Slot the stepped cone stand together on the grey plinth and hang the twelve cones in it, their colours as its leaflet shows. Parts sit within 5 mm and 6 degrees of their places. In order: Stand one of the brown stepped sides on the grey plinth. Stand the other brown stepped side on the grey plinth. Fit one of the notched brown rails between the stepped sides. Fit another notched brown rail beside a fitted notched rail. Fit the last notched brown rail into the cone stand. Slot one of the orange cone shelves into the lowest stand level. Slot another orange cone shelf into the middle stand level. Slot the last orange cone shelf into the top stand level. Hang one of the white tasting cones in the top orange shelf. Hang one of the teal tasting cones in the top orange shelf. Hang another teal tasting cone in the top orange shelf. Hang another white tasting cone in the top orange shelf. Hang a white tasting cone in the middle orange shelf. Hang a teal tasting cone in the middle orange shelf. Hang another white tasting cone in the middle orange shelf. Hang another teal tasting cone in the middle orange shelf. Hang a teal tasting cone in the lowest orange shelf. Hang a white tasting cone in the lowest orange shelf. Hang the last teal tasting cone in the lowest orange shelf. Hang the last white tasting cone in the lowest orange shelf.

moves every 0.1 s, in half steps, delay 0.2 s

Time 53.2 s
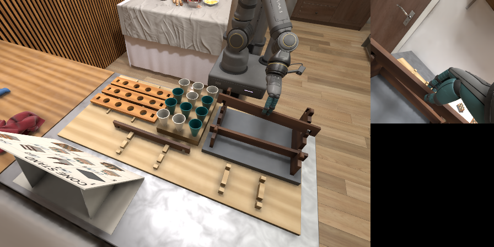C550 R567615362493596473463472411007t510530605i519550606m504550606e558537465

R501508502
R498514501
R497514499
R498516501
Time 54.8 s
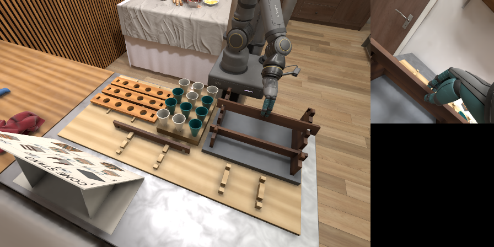C550 R568620365498595470462471412007t510530605i519550606m504550606e559537464

R499528503
R500516504
R500508504503500497500
R500502504511500496500
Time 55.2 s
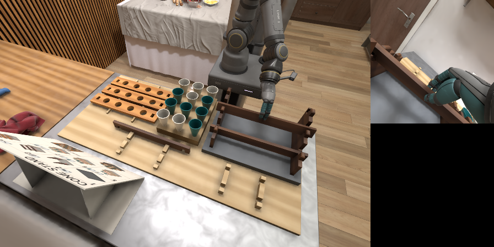C550 R569626366498595470462471412007t510530605i519550606m504550606e563538461

R499502503521500492500
R497502497530500489500
R498504494533500486500
R497508493527498488500
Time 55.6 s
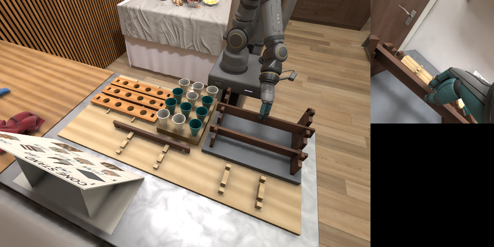C550 R569627366501597477461479410007t510531605i519550606m504550606e563538461

R499512492518498491500
R497516493
R497518497
R497514497
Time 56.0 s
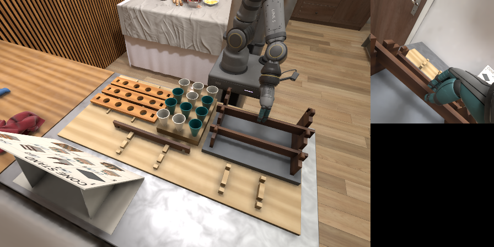C550 R569629366507599492461496408007t510531605i519550606m504551606e566538458

hold
R497502499
hold
hold
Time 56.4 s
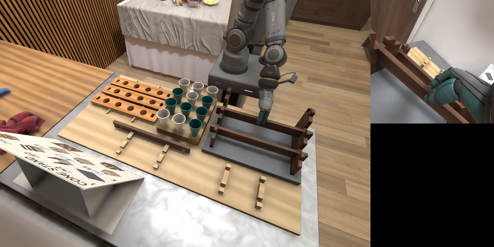C550 R569630365508599493461496408007t510531605i519550606m504550606e568539457

R497500499t503505499i499494498m500493497
R497498499t501502499i500498499m500498499
Rt499500500i500501500m500501500
Rt500500499i500502500m500502500
Rt500499500i500502500m500502500
R497494499t500499500i500503500m500503500
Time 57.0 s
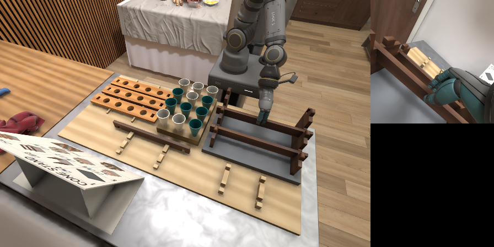C550 R569630365508599493461496408010t510528605i519551606m504551606e568539457

R497472499t500494500i500505500m500505500
R494446500t501492499i500507499m500508499
R475424501t502494499m500505499
R449416500501500502500i499503500m500502500
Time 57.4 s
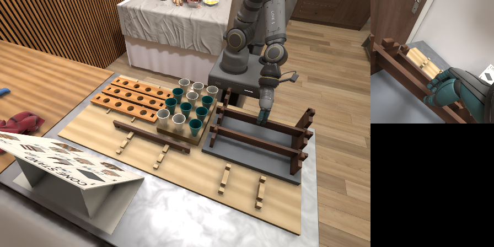C550 R569626365508599493461496408020t510524605i519556606m504556606e565538459

R413440496i499500500
R389476494503500503500t501500500m500499500
R374506494
R369518493503500503500
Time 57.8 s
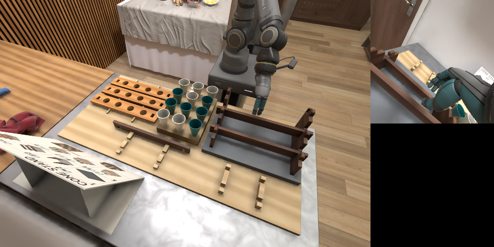C550 R556615365507600493461497408025t512521604i518558605m504558605e557538465

R372516494
R378516492501500504500
R378516492501498504500
R373518492501498504500
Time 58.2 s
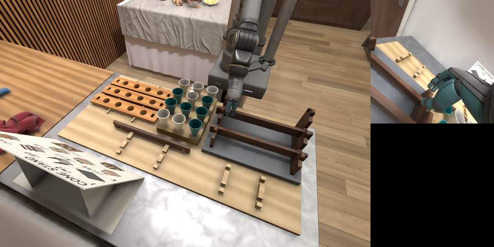C550 R534618364506600495461498408024t512521604i518558605m504558605e561538459

R369520493501498504500
R368520494501500504500
R368520494501500504500
R368520494e459538425
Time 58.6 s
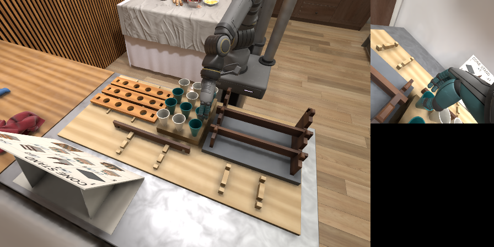C550 R512622363504600497461498408024t512521604i518558605m504558605e561541446

R368520496501500504500
R368520496
R370522495503500503500
R370526495
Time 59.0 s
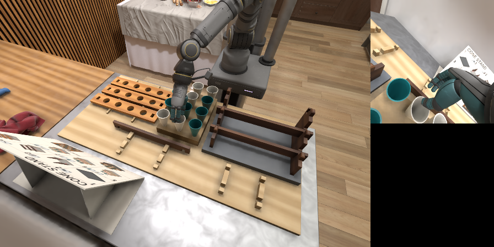C550 R489625363502600498461499408024t512521604i518558605m504558605e552549433

R385546496501498504500
R405568497
R437578498
R465572498
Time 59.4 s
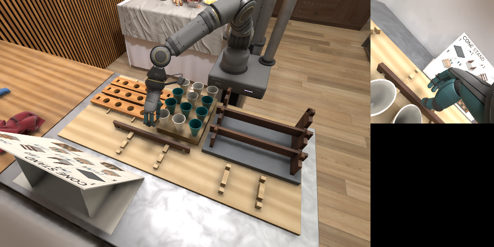C550 R468633362501600500462500407024t512521604i518558605m504558605e538560425

R487548499
hold
R500506500
hold
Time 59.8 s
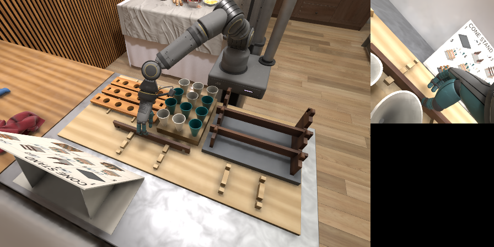C550 R464643362500600499462499407024t512521604i518558605m504558605e533566423

hold
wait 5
R501520502502500499500
R501538502
R500550500503502501500
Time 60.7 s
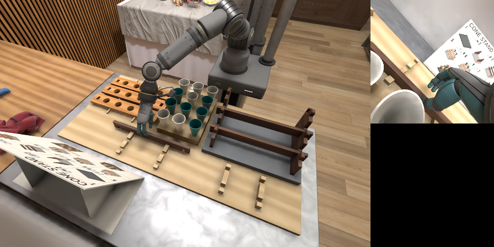C550 R464643362500600499462499407024t512521604i518558605m504558605e533566423

R500546500e495520487
R502532499
R500516500500500500500
hold
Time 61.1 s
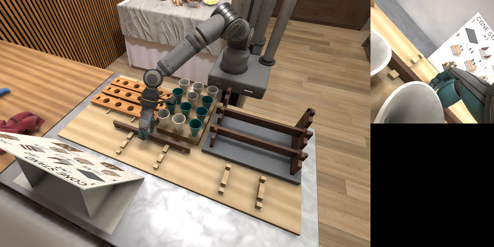C550 R464651362500600500462500408024t512521604i518558605m504558605e532569421

hold
hold
Rt500509500i501495500m500495501
Rm500493500
Rt500510499i501495500m500493499
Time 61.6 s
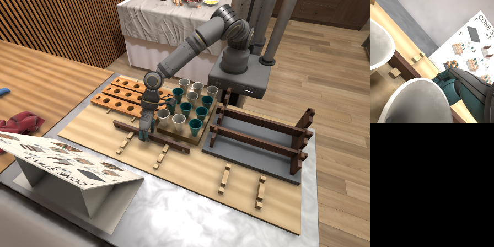C550 R464652362500600500462500408022t512522605i518557605m504557605e532569421

Rt501510499i500495500m500492498
Rt501512498i499494500m500492498
Rt501513497i499494499m500492497
Rt502516495i499492498m500491496
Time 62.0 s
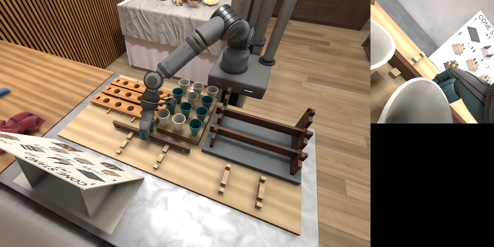C550 R464652362500600500462500408008t512530605i518551606m503550605e532569421

Rt502517494i499491497
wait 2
R500474500t502518494m501492497
R502446499
R506410500
R516392503
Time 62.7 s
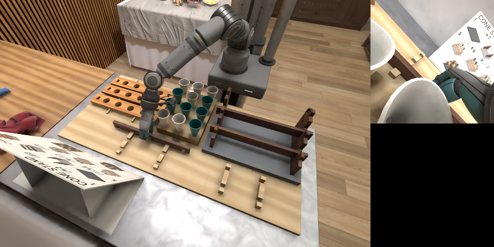C550 R464650362500600500462500408007t512530605i518550606m503550605e533568422

R532386505498500501500
R548392508496500501500
R569406513496500501500
R587422515494500502500e572434550
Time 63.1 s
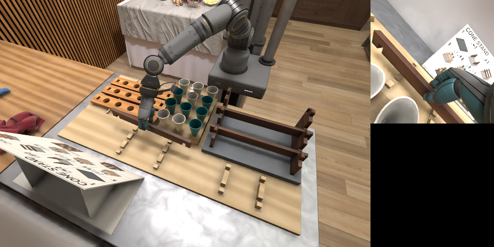C550 R467632362499600500462499408007t513531605i518550606m503550606e540558426

R603440517494500502500
R610456519494500502500
R614468519494500502500
R618476518494498502500
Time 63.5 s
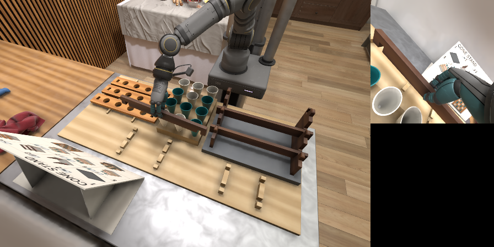C550 R483619365498600496462495408007t513531605i518550606m503550606e553547437

R618480518493498503500
R617480521494500502500
R610482519494500500500
R602484515494500500500
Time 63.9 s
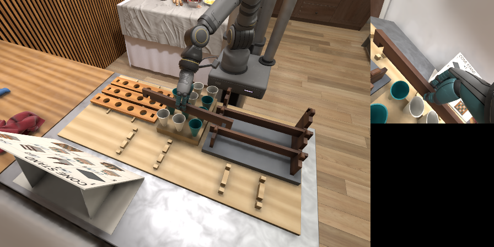C550 R503614368496600492462491408007t513531605i518550606m503550606e559539455

R601484513494498500500
R606478516493500503500
R611476518493500503500
R614476519493500505500
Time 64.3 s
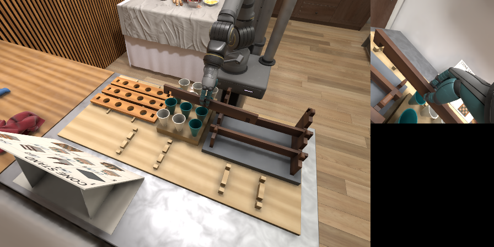C550 R522612370495599488463487408007t513531605i518550606m503550606e555538471

R618478518493500503500
R618478518493500503500
R618480520493500503500
R618480520494500502500
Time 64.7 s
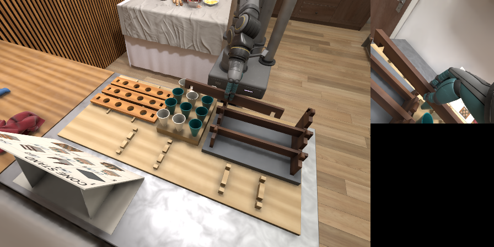C550 R542607373492598483463482409007t513531605i518550606m503550606e559538480

R618480518494500500500
R617480516494500500500
R597494515494500500500
R566518510
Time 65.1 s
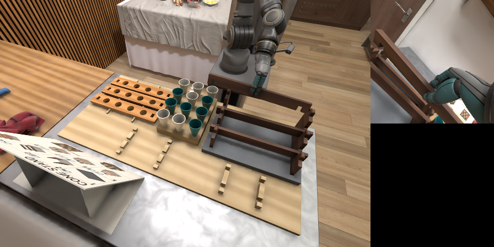C550 R563604377491597479463477410007t513531605i518550606m503550606e562539484

R532530505
R509522501
R500508500500498500500
hold
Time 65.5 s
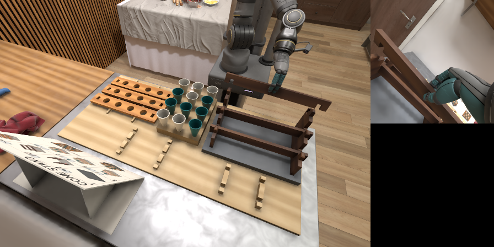C550 R574606378490597477463475411007t513531605i518550606m503550606e563539483

hold
hold
hold
hold
hold
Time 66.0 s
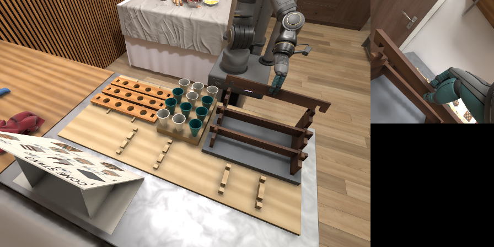C550 R575607378490597477464475410007t513531605i518550606m503550606e563539483

hold
R497500497
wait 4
R496500501500496500500
R497498503500492500500
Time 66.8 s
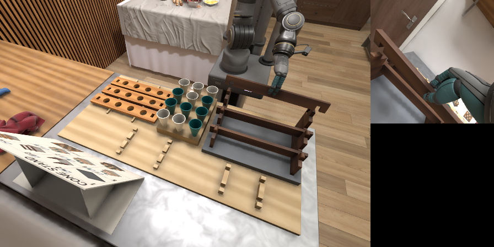C550 R574607378490597477464475410007t513531605i518550606m503550606e563539483

R496498506500490500500
R498500505500490500500
R497504503
R498510501
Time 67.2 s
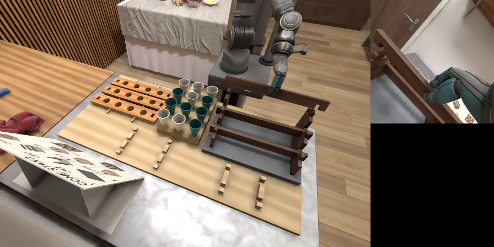C550 R574607379491597476468475409007t513531605i518550606m503550606e563539484

R497514499
R497514499
R497516499
R498516501
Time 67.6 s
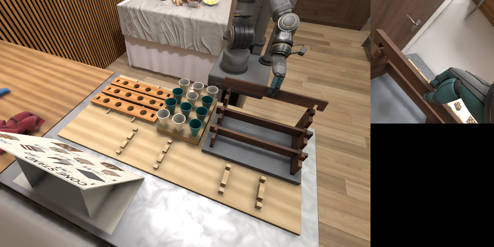C550 R574609379491597476470475408007t513531605i518550606m503550606e563539484

R498512501
hold
hold
hold
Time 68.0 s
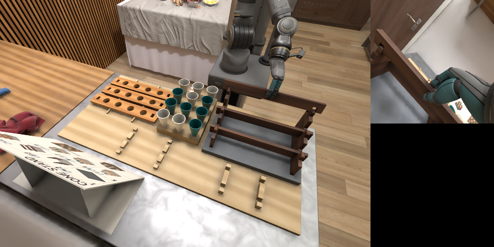C550 R574611379491597476470474408007t513531605i518550606m503550606e564539483

R502510506502498499500
R504520511
R505530513
R501532508
R500532504
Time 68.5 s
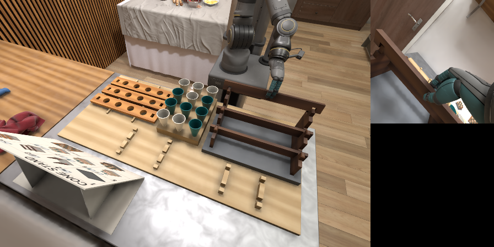C550 R575614380492597477470475408007t513531605i518550606m503550606e564539483

R498526501
R501518502502500499500
R500508504505500496500
R500502506512500493500
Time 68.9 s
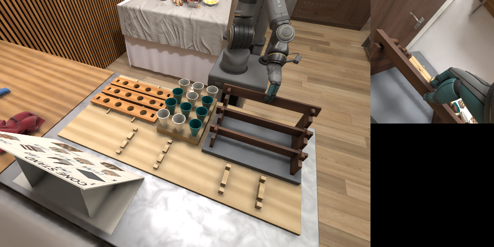C550 R575619381492597477470475408007t513531605i518550606m503550606e565538481

R500502504521500492500
R497502499528500490500
R499504496532500488500
R498508494527500488500
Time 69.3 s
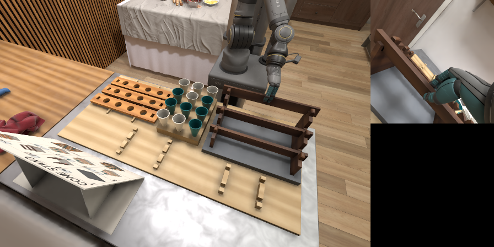C550 R575620382495599485469484406006t513531605i518551606m503550606e563538480

R497514493518498491500
R496518495509498497500
R497518497504500499500
R497514499
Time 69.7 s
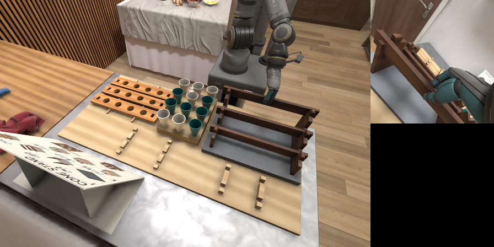C550 R575622382502600500469500405007t513531605i518551606m503550606e562537474

hold
hold
hold
R497502499t500503499i500495499m500496499
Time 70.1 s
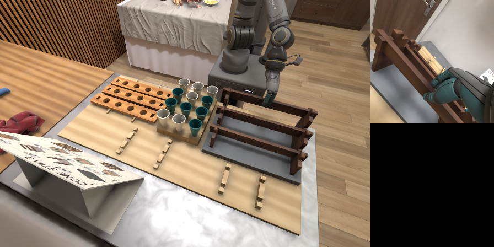C550 R575623382502600500469501405007t513531605i518551606m503550606e562537473

R497500499t500501500i500499500m500499500
Rt500499500i500501500m500501500
R497498499i500502500m500502500
Rt500499500i500503500m500503500
R497494499t500498500i500503500m500503500
R497472499t500491499i500507500m500508500
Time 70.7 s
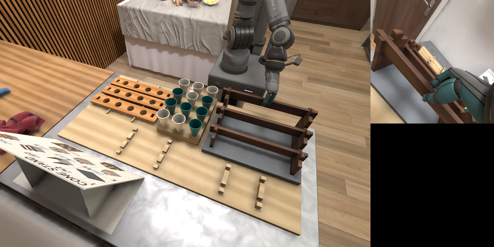C550 R575623382502600501469501405011t513528606i518553606m503552606e562537473

R494444500t500486498i500511499m500512499
R472422504t500484498i500515499m500516499
R441418509t500483499i500517499m501517499
R404446512t500483500i500518500m501518500
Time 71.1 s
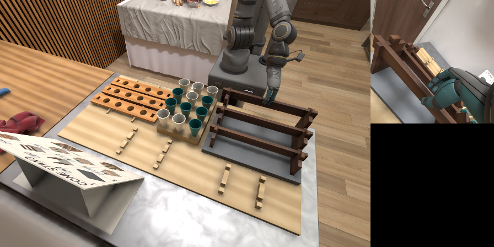C550 R574616382502600500469501405034t513517604i518563605m503564605e561538478

R380482515500502500500t500486500
R365512516i500506500m500506500
R363522517501504502500t500496500
R361524518
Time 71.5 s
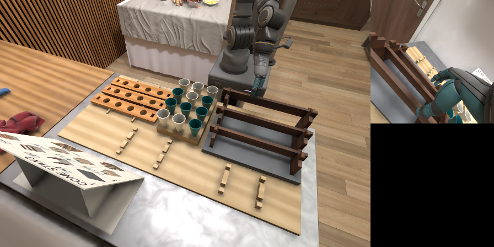C550 R555610385502600500469501405069t513499604i518581606m504581605e558539485

R362524519e475502496
R362524519501502502500e471500490
R361524518e468500482
R361524518499502503500e467500474
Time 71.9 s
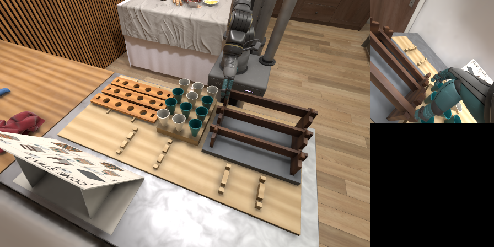C550 R532614388502600500467501405070t513498604i518581605m504581605e554540485

R361524518499504503500e463502469
R361524518e456504467
R361524518e442510470
R361522518501502502500e428520480
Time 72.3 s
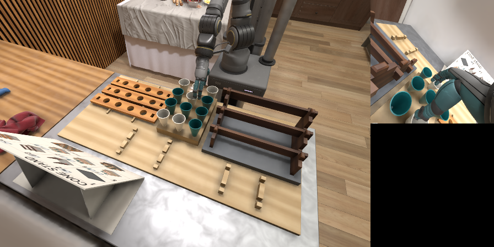C550 R508618391502600500466500406070t513498604i518581605m504581605e547540480

R360524520501504502500
R360526520
R360526520
R362526519501502502500
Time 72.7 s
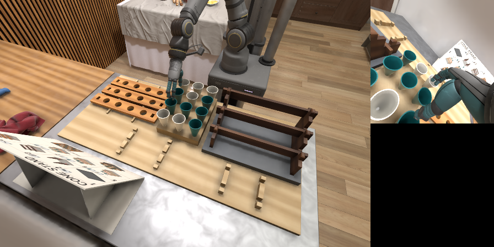C550 R484622395501600500465500406070t513498604i518581605m504581605e533545478

R362526519501504502500
R362526519
R362526519
R364528519
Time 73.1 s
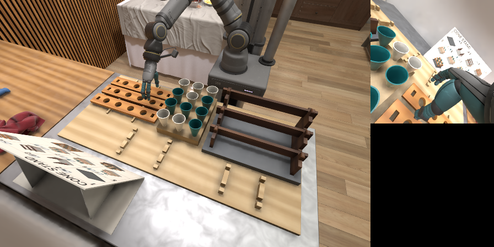C550 R460626398501600500464500407070t513498604i518581605m504581605e517556478

R368534519499504503500
R385556517
R405576514
R440582510
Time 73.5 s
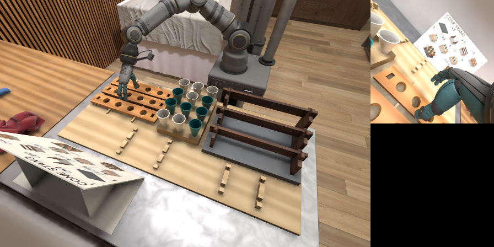C550 R437633402501600500463500407070t513498604i518581605m504581605e504571474

R467570504
R490544502
hold
hold
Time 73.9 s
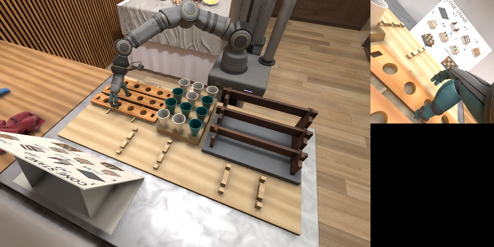C550 R429645403500600500462500407070t513498604i518581605m504581605e499582471

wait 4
R502498499
hold
hold
hold
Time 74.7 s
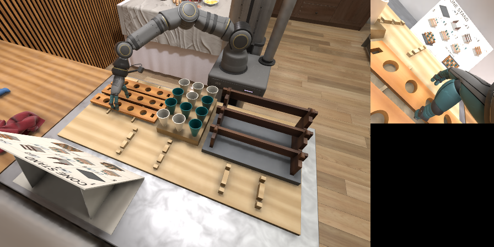C550 R429646403500600499462499408070t513498604i518581605m504581605e499582471

R507504478
R516508458502500499500
R523512436
R522516434e502500454
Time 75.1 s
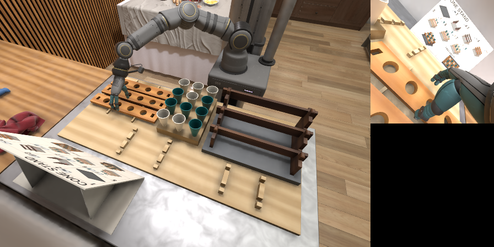C550 R430647400500600500462500408070t513498604i518581605m504581605e499582470

R517528449
R509538467
R498532473
R491516471
